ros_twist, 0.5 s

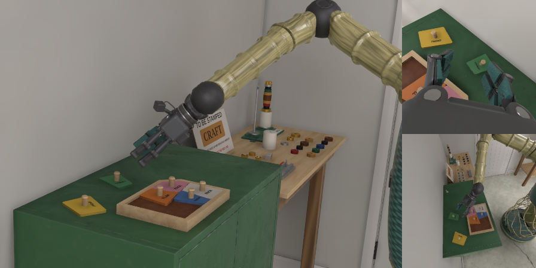R 845 -61 1011, 68 25 -69, 35 -94 1, 73. Base. Camera 163 1401 1512, 32 -91 -26, -94 -35 6

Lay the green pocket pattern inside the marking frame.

twist: {linear: {x: 0.068, y: -0.060, z: -0.018}, angular: {x: 0.02, y: -0.03, z: -0.34}}
gripper: {position: 0.074}
cmd_vel: {linear: {x: 0.000, y: 0.000}, angular: {z: 0.000}}
